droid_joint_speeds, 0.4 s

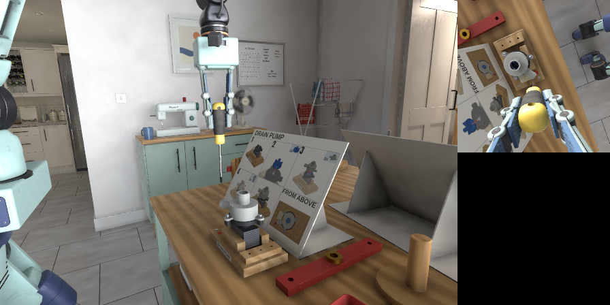R joints 26 21 22 92 -8 69 -86, 516 -75 332, 0 0 -100, -99 11 0, 31. Torso joints 369. Base. Camera 287 -657 374, 39 90 -20, 91 -40 -4

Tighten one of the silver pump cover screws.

[0.41, 0.08, 0.28, -0.02, -0.14, 0.02, -2.01, 0.84, -0.001, 0.000, 0.000, 0.000]
